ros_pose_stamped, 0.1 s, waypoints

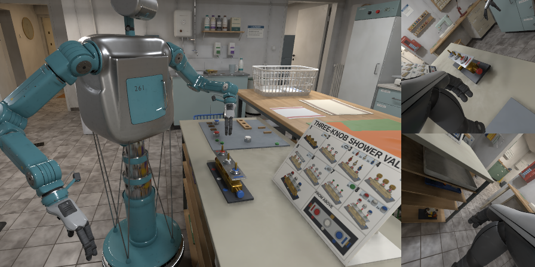R 331 -461 798, 0 0 -100, 100 0 0, 96, tips 15 -12 123, 21 106 124, 4 106 125. L 336 331 912, 0 0 -100, -60 80 0, 52, tips 15 -13 125, 24 -80 125, 7 -80 125. Base. Camera 915 -680 1337, -56 75 -36, 80 60 1
right_pose: {position: {x: 0.3307, y: -0.4607, z: 0.7978}, orientation: {x: 0.707, y: 0.707, z: 0.000, w: 0.000}}
right_gripper: {position: 0.0960}
right_thumb: {thumb_x: 0.0150, thumb_y: -0.0120, thumb_z: 0.1231}
right_index: {index_x: 0.0212, index_y: 0.1056, index_z: 0.1243}
right_middle: {middle_x: 0.0040, middle_y: 0.1063, middle_z: 0.1253}
left_pose: {position: {x: 0.3363, y: 0.3306, z: 0.9116}, orientation: {x: -0.318, y: 0.948, z: -0.002, w: 0.001}}
left_gripper: {position: 0.0523}
left_thumb: {thumb_x: 0.0146, thumb_y: -0.0130, thumb_z: 0.1247}
left_index: {index_x: 0.0236, index_y: -0.0803, index_z: 0.1255}
left_middle: {middle_x: 0.0067, middle_y: -0.0804, middle_z: 0.1255}
base: {forward: 0.0000, left: 0.0000, turn_left: 0.000}

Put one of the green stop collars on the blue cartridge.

right_pose: {position: {x: 0.3307, y: -0.4607, z: 0.7981}, orientation: {x: 0.707, y: 0.707, z: 0.000, w: 0.000}}
left_pose: {position: {x: 0.2803, y: 0.3697, z: 0.8659}, orientation: {x: -0.215, y: 0.977, z: 0.000, w: -0.001}}
left_gripper: {position: 0.0524}
left_thumb: {thumb_x: 0.0147, thumb_y: -0.0124, thumb_z: 0.1247}
left_index: {index_x: 0.0245, index_y: -0.0803, index_z: 0.1255}
left_middle: {middle_x: 0.0067, middle_y: -0.0801, middle_z: 0.1254}
base: {forward: -0.0002, left: 0.0002, turn_left: 0.000}
